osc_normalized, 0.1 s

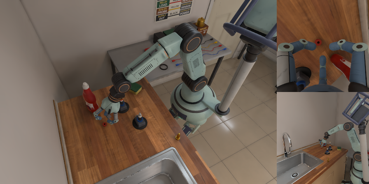R 543 -115 58, 45 -10 -89, 25 -94 23, 36, tips 0 -27 132, 22 13 132, -23 13 133. Base. Camera 693 372 834, -40 -51 -76, -79 62 0

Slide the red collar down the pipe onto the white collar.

[0.032, -0.005, -0.055, 0.000, 0.000, 0.000, 0.49, 0.000, 0.000, 0.000, 0.000, 0.000, 0.000, 0.000, 0.000, 0.000, 0.000, 0.000, 0.000]
